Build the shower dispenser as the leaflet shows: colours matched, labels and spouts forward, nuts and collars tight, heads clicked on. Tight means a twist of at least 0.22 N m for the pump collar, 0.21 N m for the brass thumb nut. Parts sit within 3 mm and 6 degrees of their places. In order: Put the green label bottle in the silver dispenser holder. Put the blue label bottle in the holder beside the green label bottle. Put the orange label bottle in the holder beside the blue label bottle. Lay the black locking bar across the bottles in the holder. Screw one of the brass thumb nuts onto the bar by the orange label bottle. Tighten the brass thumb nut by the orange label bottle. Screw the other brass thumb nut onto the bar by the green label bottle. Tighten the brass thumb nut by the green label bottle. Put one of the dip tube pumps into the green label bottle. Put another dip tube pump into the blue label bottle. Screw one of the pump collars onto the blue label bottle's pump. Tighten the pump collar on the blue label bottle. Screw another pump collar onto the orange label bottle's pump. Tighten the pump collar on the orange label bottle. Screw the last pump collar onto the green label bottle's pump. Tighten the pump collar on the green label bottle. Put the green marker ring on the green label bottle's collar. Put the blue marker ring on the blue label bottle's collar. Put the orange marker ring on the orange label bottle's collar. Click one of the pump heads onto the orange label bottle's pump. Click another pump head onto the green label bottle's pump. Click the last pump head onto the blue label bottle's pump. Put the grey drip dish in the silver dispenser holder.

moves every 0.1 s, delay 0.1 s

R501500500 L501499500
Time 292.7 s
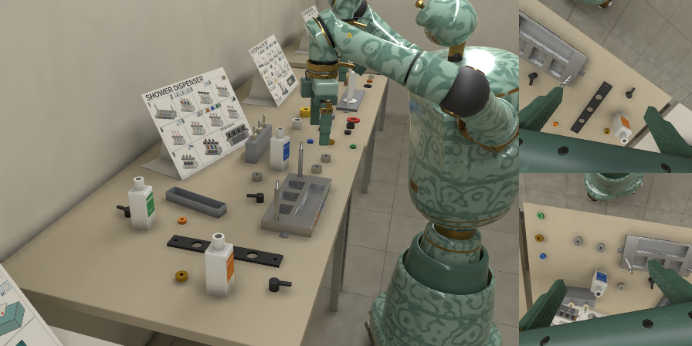C527 R558602608501600500506500400110e579562676 L534604498500600500508500400110e594570465

R501497500 L501497500e502495501
R502491500e502493500 L502491500e505486503
R502483500500500501500e503487499 L502483500500500501500e506478504
R503477500e505481499 L502476501e506474506
R502472500e507477498 L502472501e505473507
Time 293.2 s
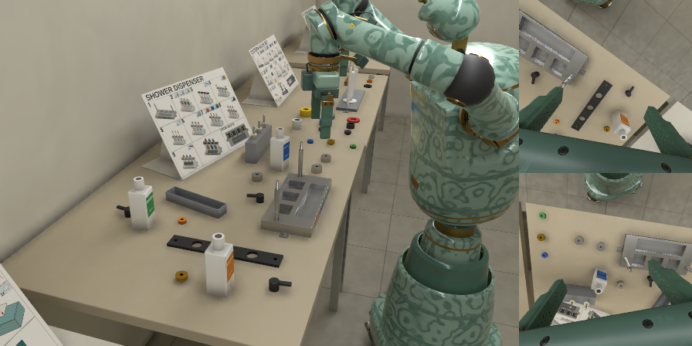C527 R559596608500600500506500400110e580559675 L534599498499600500508500400110e596564466

R501475500e506478498 L501475500e503476506
R500478500e505479498 L500478500e503478505
R500480500e505479498 L500479500e503479505
R500480500e505480499 L501480500e502480504
R500481500e504480499 L501481500e502480504
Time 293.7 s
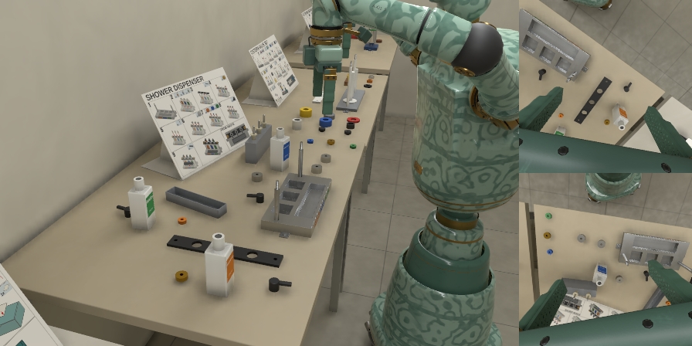C527 R559584608500600500506500400110e583547674 L534586498499600500508501400110e598551469

R500480500e504479499 L500480500e502479505
R500479500e504479499 L499480500e501480505
R500480500e504480499 L499481500500500500500e501481504
R499484500e503482499 L500485500e500483503
R499491500500500499500e501487500 L500491500e500488501
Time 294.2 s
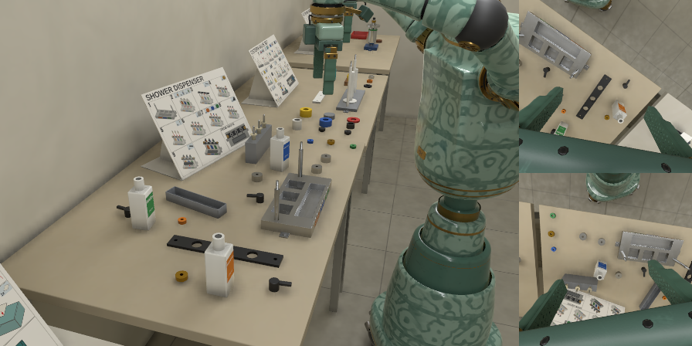C527 R559573608500600500506500400110e586536673 L534575498499600500508500400110e599540472

L500497500
R500500500
hold
L500498500500500500500
hold
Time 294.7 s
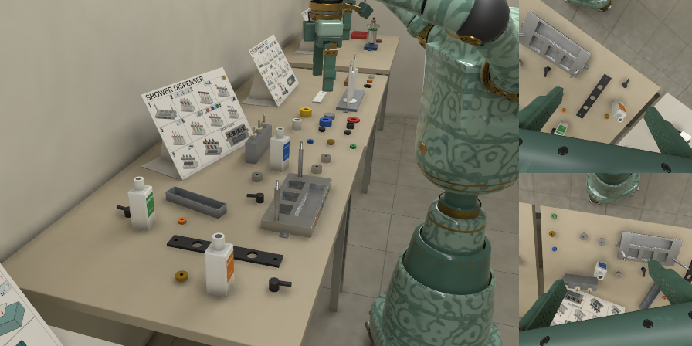C527 R558572608501600500506500400110e586533673 L534574498499600500508500400110e599537472

R501498506500502500500
R502498517500505500500
R503501531500510501500
R504508543500515501500
R505518548500520500500
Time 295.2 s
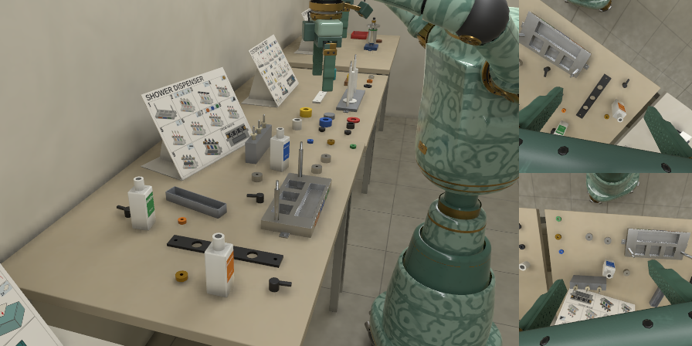C527 R559573617500600500495500400110e589534679 L534574498500600500508500400110e599537472

R505528547500523500500
R503536542500524500500
R503542535500525500500
R502545530500523501500
R502547528500518501500
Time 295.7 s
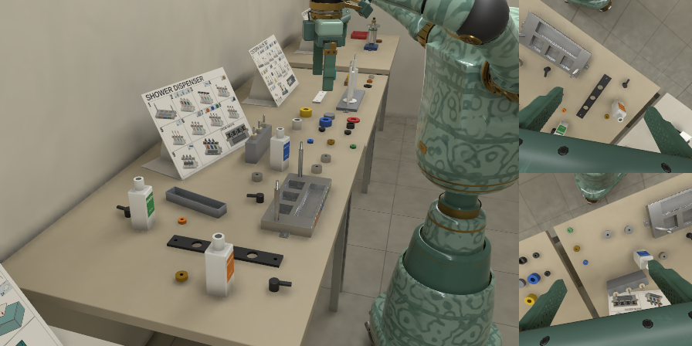C527 R561591640500600499454499411110e599548698 L534574498500600500508500400110e599537472

R502547527500512500500
R502547527
R502544523
R502536516
R501524509
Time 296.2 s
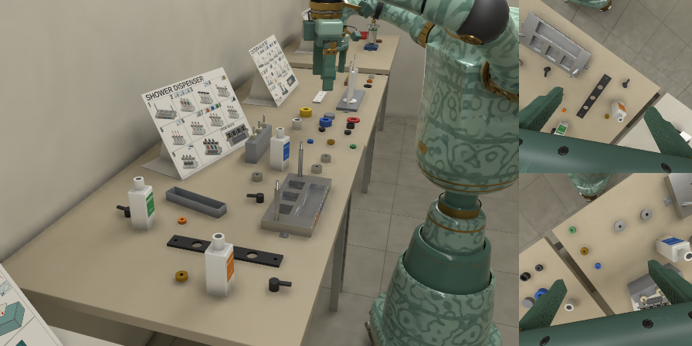C527 R562616654500600499441499419110e608564709 L534574498500600500508500400110e599537472

R501511504
hold
hold
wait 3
R500498499
hold
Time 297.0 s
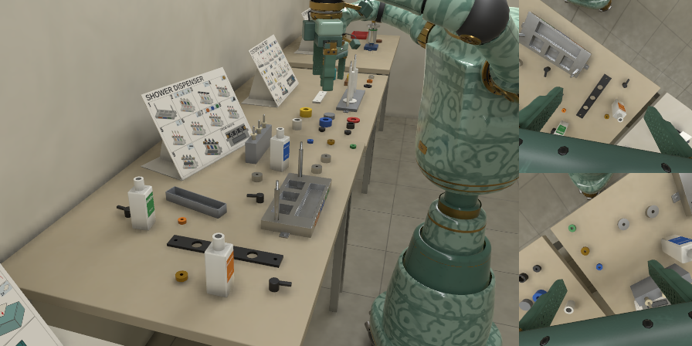C527 R562621655500600499442499419110e610567710 L534574498500600500508500400110e599537472

hold
R501500500
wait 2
B501503495
B504509486
B507515476
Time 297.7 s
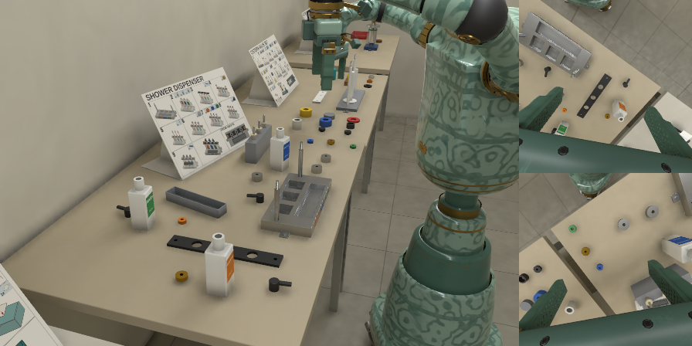C527 R563621656500600499441499420110e611567710 L533574499499600500507500400110e598537472

B511522465
B514528455
B517533446
B519538439
B522542432
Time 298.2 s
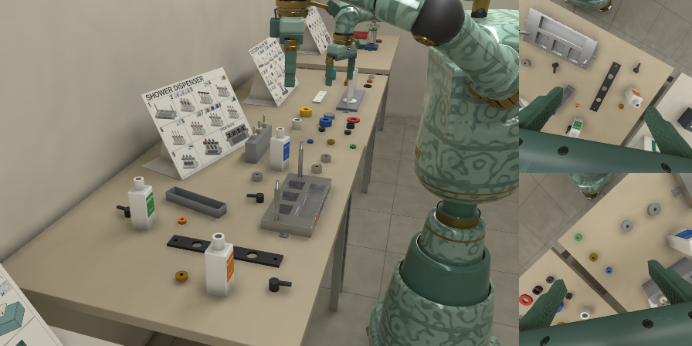C527 R569621655500600499429499430110e624567702 L515574505499600500491500400110e578537468

L500500499 B524544427
B525547423
B525548421
B526549420
B526548422
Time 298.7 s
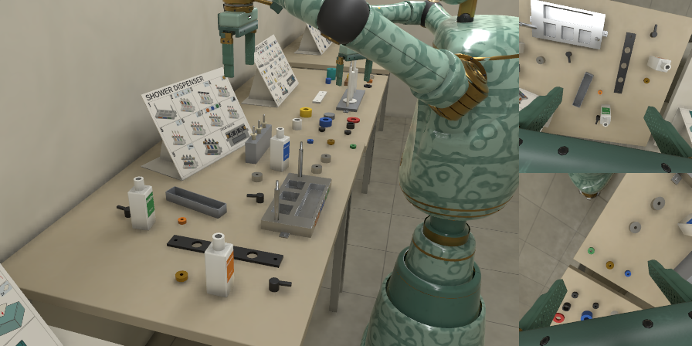C527 R581621652499600500412499453110e646567682 L486574523500600500463500407110e538537471

B525547423
B523544427
B522541433
B519538439
B516532448
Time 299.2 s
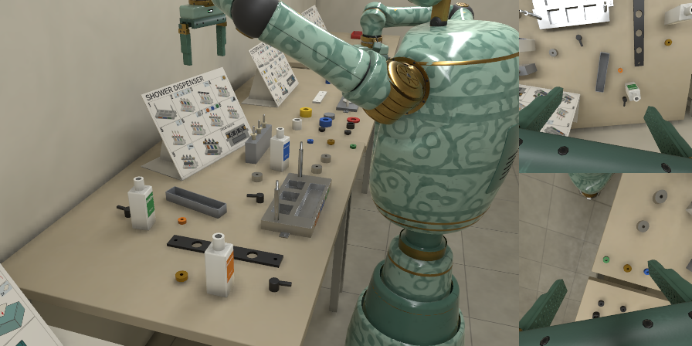C527 R591621646499600500402499478110e662567657 L465574548500600501439500420110e499537484

B514527457
B511522466
B507515476
B503507487
hold
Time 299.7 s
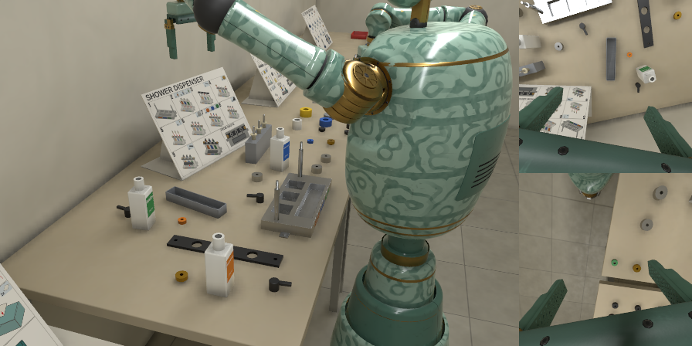C527 R594621643500600500400499491110e667567642 L457574561500600500429500429110e480537495

hold
hold
hold
L490505491
L481511483
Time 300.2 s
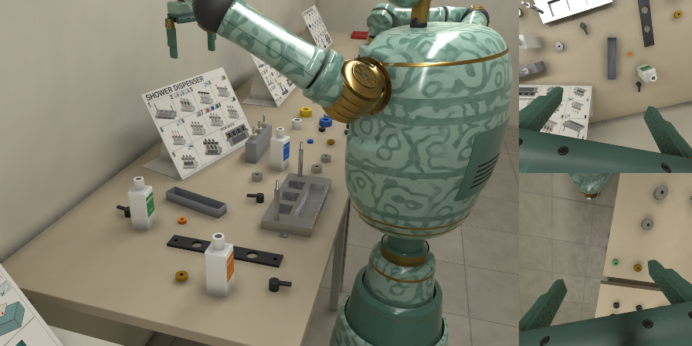C527 R595621643499600500400499492110e668567642 L457574562500600501429500429110e480537496

L472523476
L467533472
L467540472500498500500
L470543474500495500464
L474546477500490500500
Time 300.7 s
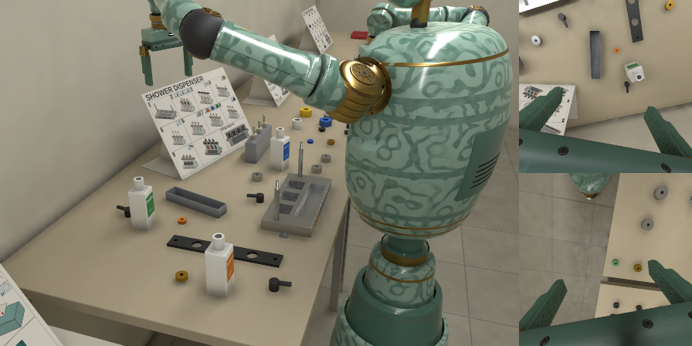C527 R595621643499600500400499492110e668567642 L441591548500600501431501428109e474547486

L477549479500485501500
L479552481500482501500
L481553483500482500500
L482553484500483500500
L482554484500483501500
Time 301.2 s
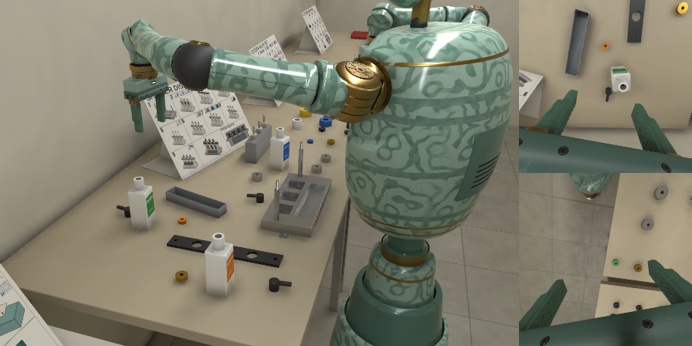C527 R595621643499600500400499492110e668567642 L429618538501600500454500411074e471561479

L482553484500484501500
L483551485500486500500
L487544488501489500500e498516504
L492533492501493501500
L496517496500496501500
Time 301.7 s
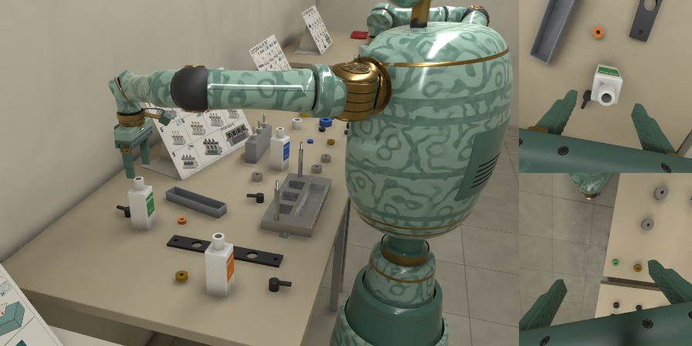C527 R595621643499600500400499492110e668567642 L421645530501600500477500403074e469573479

hold
L501500501
hold
hold
L501501501
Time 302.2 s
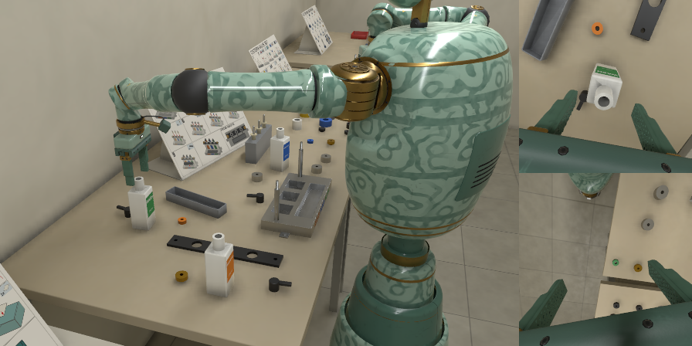C527 R595621643499600500400499492110e668567642 L420648529500600500480500402074e469574480

L502502502
L502503502
L501504501
L500505500
L500505500
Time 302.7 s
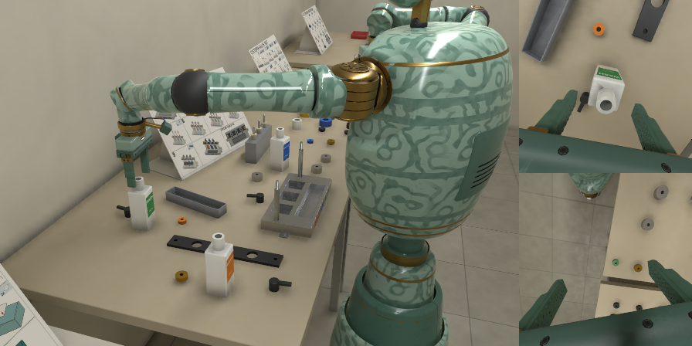C527 R595621643499600500400499492110e668567642 L421650530500600500480500402074e469575480

L500505500
L500505499
L500505499
L500505500
L500505500
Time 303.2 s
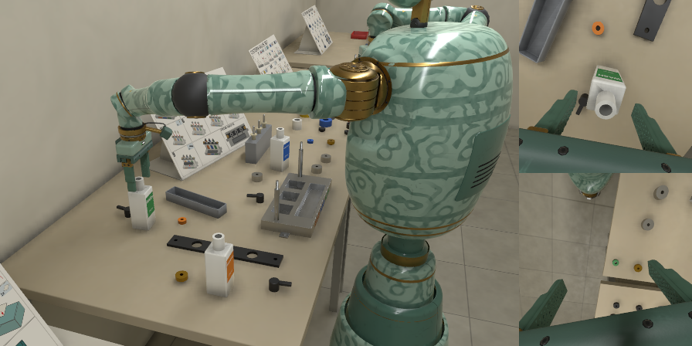C527 R595621643499600500400499492110e668567642 L421653530500600500479500402074e469576481

L501505500
L501504500
L501505500
L500505499
L500505499
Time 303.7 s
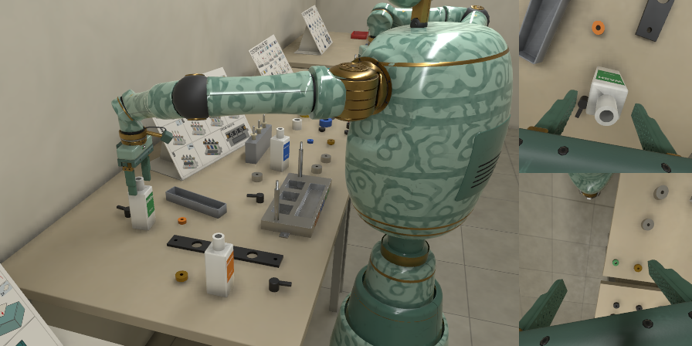C527 R595621643499600500400499492110e668567642 L421656530500600500480500402074e469578482

L500505500
L500505500
L500505500
L501505500
L501505499
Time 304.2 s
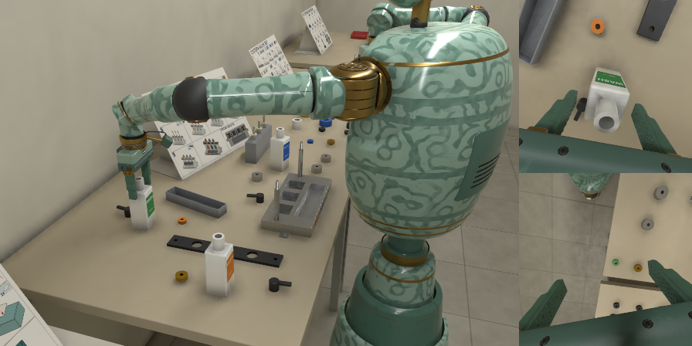C527 R595621643499600500400499492110e668567642 L421659530500600500480500402074e469579482

L500504499
L500504500
L501505500
hold
L500501500
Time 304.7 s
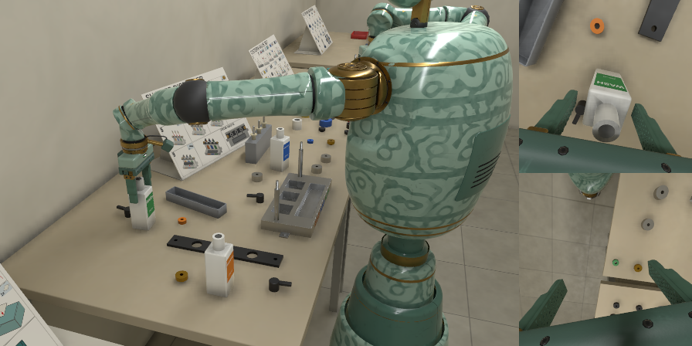C527 R595621643499600500400499492110e668567642 L421661530500600500480500402074e469581483

hold
hold
L500499499500500500460
L500499499500500500460
L500499500500500500460
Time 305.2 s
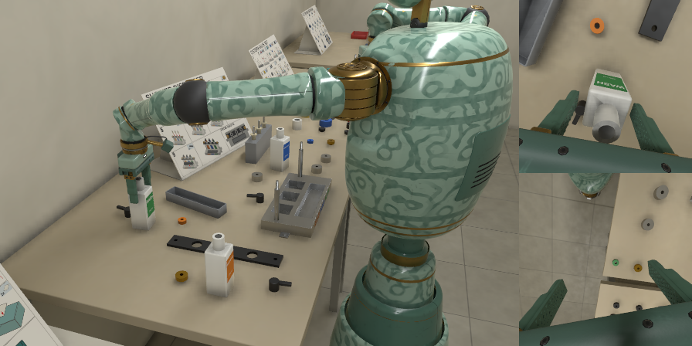C527 R595621643499600500400499492110e668567642 L421661530500600500479500402054e469581483

L500499500500500500490
L501499500500500500490
L501499499500500500490
hold
L500500500
hold
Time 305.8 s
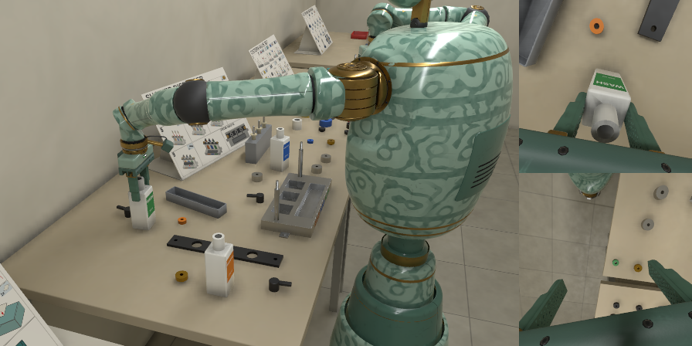C527 R595621643499600500400499492110e668567642 L421661530500600500479500402049e469581483

hold
hold
L509488501
L520477502
L536473505500501500500
L550474507e504480475
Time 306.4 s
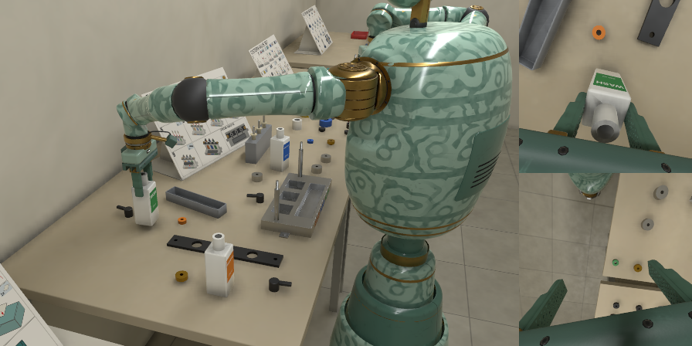C527 R595621643499600500400499492110e668567642 L424657531500600500479500402049e469578479

L558475508500501500500
L560477509500501499500
L560479511500502499500
L560481513
L561485515500501499500
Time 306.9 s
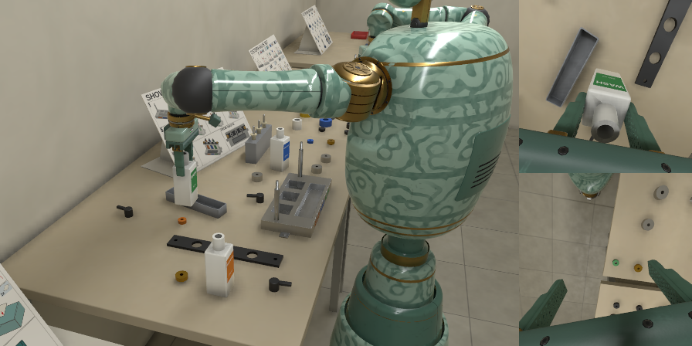C527 R595621643499600500400499492110e668567642 L454644536499600500477500403049e471570469

L561489519500502499500
L560493522e497486529
L559496525500502499500
L558500529
L557504532500502499500
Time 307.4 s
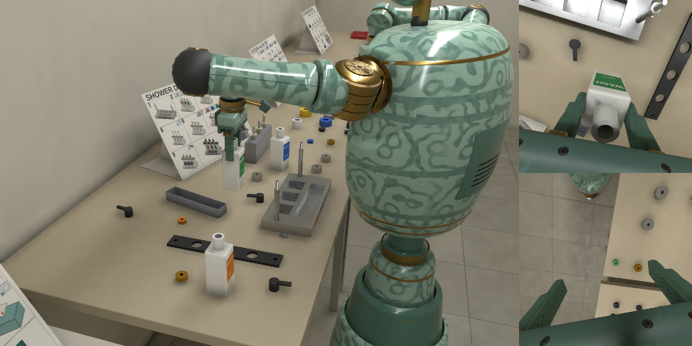C527 R595621643500600500400499492110e668566642 L485639547499600500474500403049e470563480

L554507534
L553510536501502499500
L552512537
L550514535
L541515530501501499500
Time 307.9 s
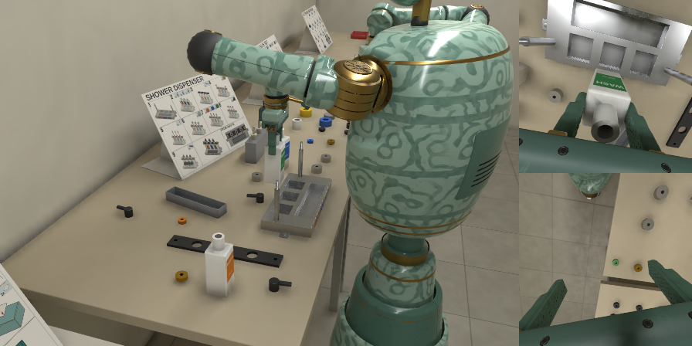C527 R595621643500600500400500492110e668566642 L513644566499600500471499404049e474562513

L531514522
L519510513
L510505507
L504502503
hold
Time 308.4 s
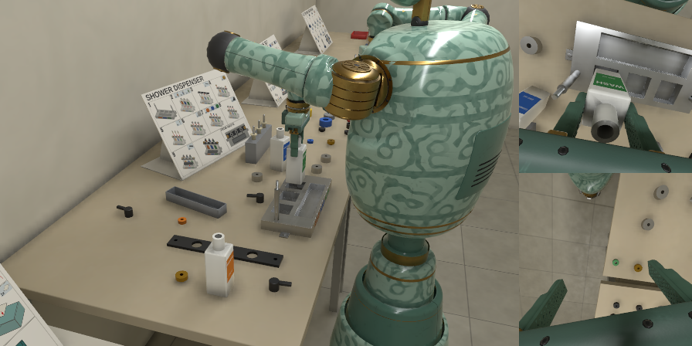C527 R595621643499600500400499492110e668566642 L527650576500600500471500404049e482566529

hold
hold
L500500499
L500502499
L499503500
L499504500
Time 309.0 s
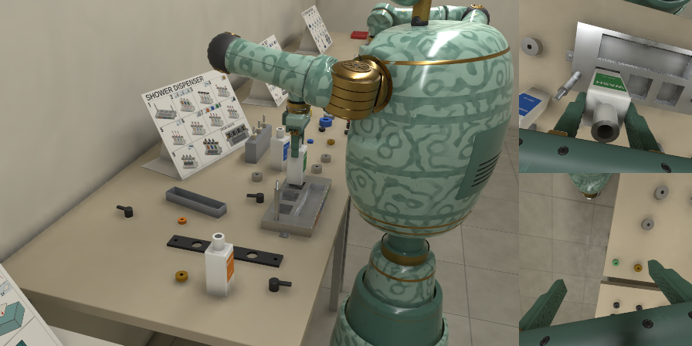C527 R595621643499600500400499492110e668566642 L527651577500600500471500404049e482567529

L500505499
L501505499
L501505500
L500505500
L500505500
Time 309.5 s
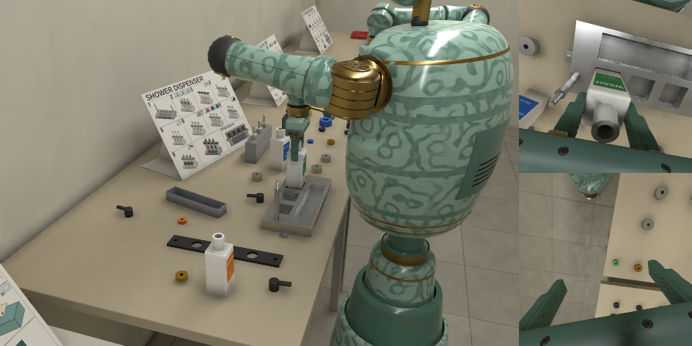C527 R595621643499600500400499492110e668566642 L527654577500600500471500404049e482569530

L500505499
L500505499
L500505500
L500505500
L500505500
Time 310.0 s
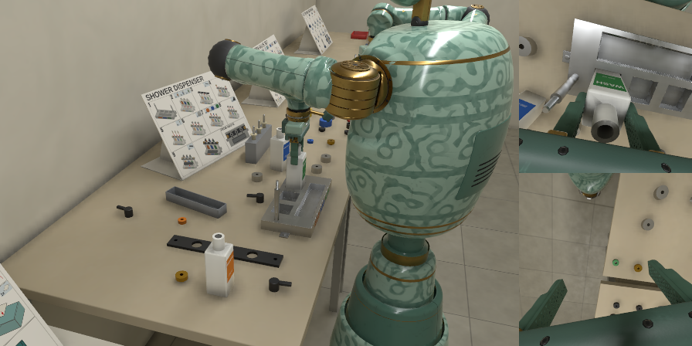C527 R595621643499600500400499492110e668566642 L527657577500600500470500404049e482571530

L501505499
L501505499
L500504500
L500502500
L500499500
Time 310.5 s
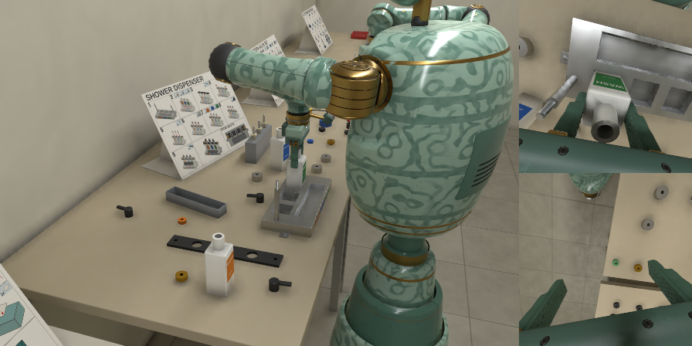C527 R595621643499600500400499492110e668566642 L527660577500600500471500404049e482573531

hold
hold
hold
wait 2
L500500499500500500515
L500500499500500500510
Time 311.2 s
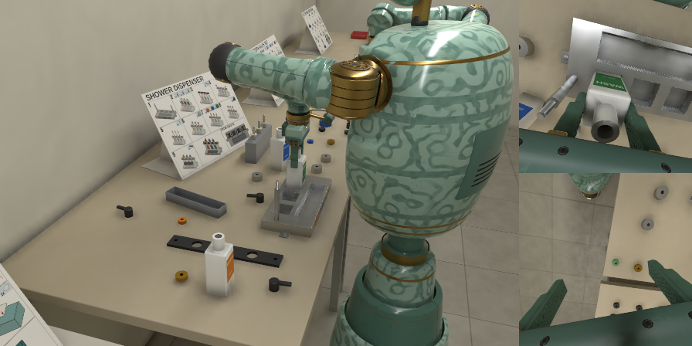C527 R595621643499600500400499492110e668566642 L527659577500600500471500404049e482573531

hold
hold
hold
hold
L500487500
L500473501
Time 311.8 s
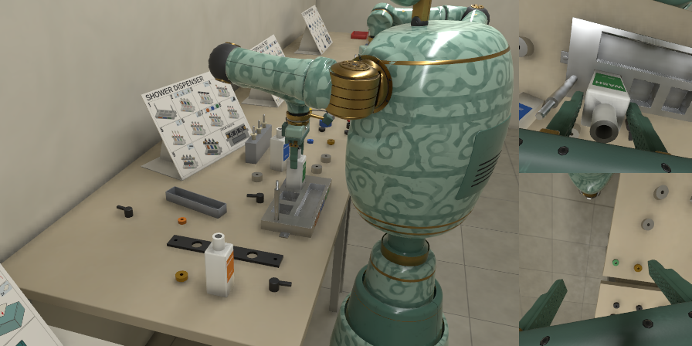C527 R595621643499600500400499492110e668566642 L527659577500600500471500404059e482573531

L499462506500501500500
L497460515500502500500
L492474532499504500500
L489491547499507500515
L488500554500509500500
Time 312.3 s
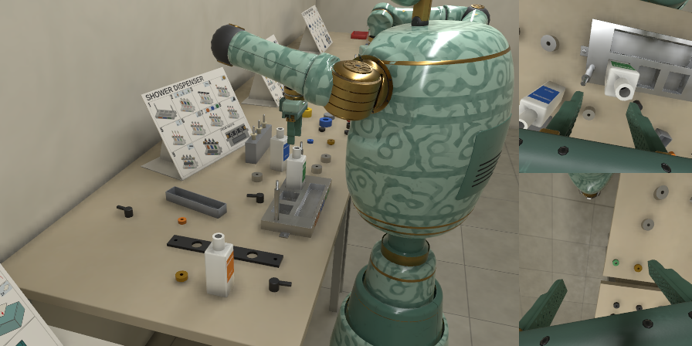C527 R595621642499600500400499492110e668566642 L525643587500600500466500406059e484562531

L487502555501509500500
L487503555501509501500
L488504552501508501500
L491508542501507500500
L493511529501505500500
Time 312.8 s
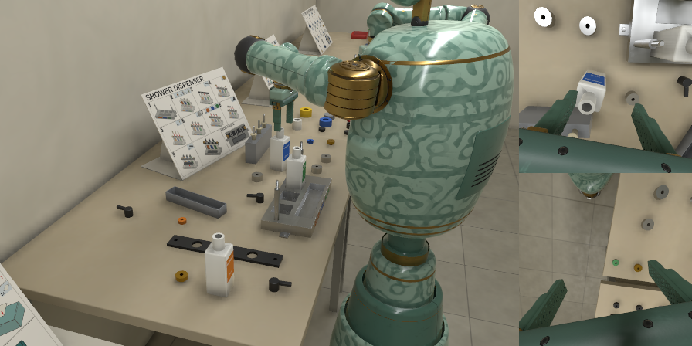C527 R595621643499600500400499492110e668566642 L518644615500600499452500412074e496571547

L496508515501502501500
L498503505
hold
hold
hold
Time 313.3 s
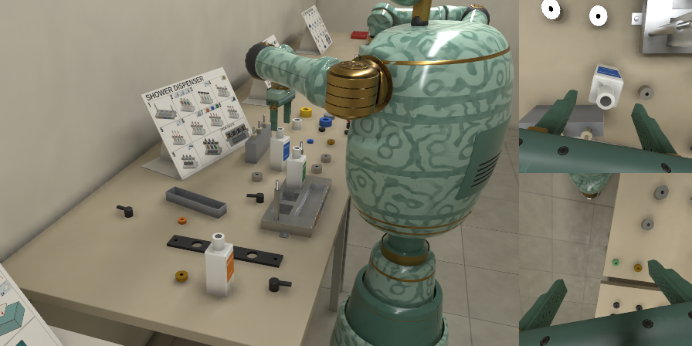C527 R595621643499600500400499492110e668566642 L516647621500600500449500414074e503577552

L500501499
L500503499
L500504499
L500505500
L500505500
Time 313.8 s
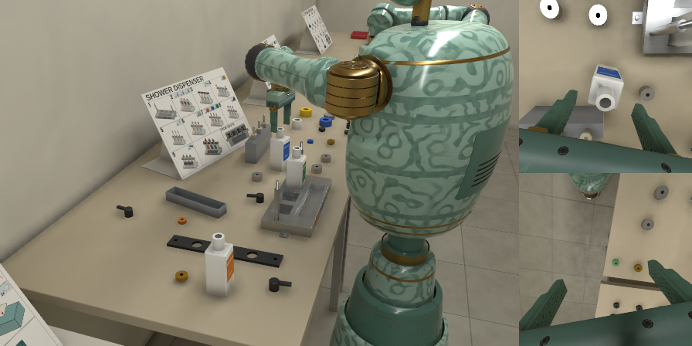C527 R595621643499600500400499492110e668566642 L516648621500600500449500414074e502577552

L500505500
L500505499
L500506499
L500506500
L501505500
